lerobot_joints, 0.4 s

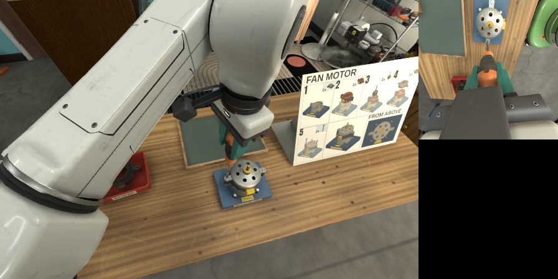R joints -71 81 79 116 -86 -105 27, 695 96 266, 0 2 -100, -95 -32 0, 31. Torso joints 486. Base. Head -12 56. Camera 512 181 575, 55 -11 -83, -20 -98 0
{"j1.pos": -70.7, "j2.pos": 80.5, "j3.pos": 78.8, "j4.pos": 116.5, "j5.pos": -85.5, "j6.pos": -105.2, "j7.pos": 27.4, "grip.pos": 33, "t1.pos": 485.9, "forward.pos": 0.0, "left.pos": 0.0, "turn_left.pos": 0.0, "pan.pos": -11.7, "tilt.pos": 55.7}

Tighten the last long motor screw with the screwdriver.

{"j1.pos": -70.3, "j2.pos": 80.9, "j3.pos": 79.2, "j4.pos": 116.1, "j5.pos": -86.8, "j6.pos": -105.1, "j7.pos": -27.3, "grip.pos": 0, "t1.pos": 485.9, "forward.pos": 0.0, "left.pos": 0.0, "turn_left.pos": 0.0, "pan.pos": -11.6, "tilt.pos": 55.7}
